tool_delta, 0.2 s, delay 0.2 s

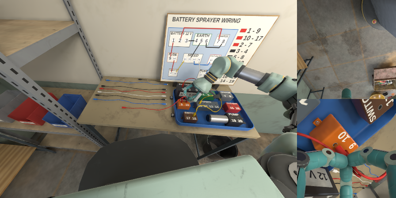R 228 453 372, -52 84 -18, -79 -55 -28, 1, tips 0 -7 130, 8 5 133, -8 4 133. L -411 204 51, 0 100 0, 98 0 17, 142, tips 0 82 147, 71 -41 147, -71 -41 147. Base. Head -10 50. Camera 529, 0 77 64, 100 0 0

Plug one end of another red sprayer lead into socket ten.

R501493499502500500499t500503499i493496494m507496494 L500500500500500500500 B500500500
